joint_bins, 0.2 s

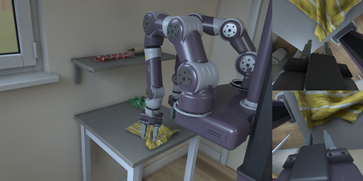R joints -17 36 37 105 12 4 -84, 335 -100 848, -5 0 -100, 100 -2 -5, 41. L joints -11 33 42 118 3 -16 -50, 293 146 848, 6 0 -100, -85 -53 -5, 41. Torso joints 777. Base. Camera -332 803 1407, 70 -63 -35, -66 -75 5

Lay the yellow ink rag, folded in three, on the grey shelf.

128 129 127 128 128 128 129 110 128 128 128 128 128 128 128 111 128 128 128 128
